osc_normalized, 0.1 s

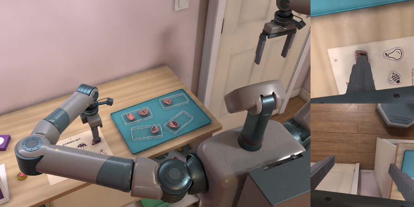R 455 -395 317, 0 0 -100, 0 100 0, 128. L 547 394 27, 0 0 -100, -100 -10 0, 0. Base. Camera -389 473 1073, 68 -27 -68, -37 -93 0

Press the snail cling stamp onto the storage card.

[0.000, 0.000, 0.000, 0.000, 0.000, 0.000, -1.00, -0.003, 0.003, -0.006, 0.000, 0.000, 0.000, 1.00, 0.000, 0.000, 0.000]
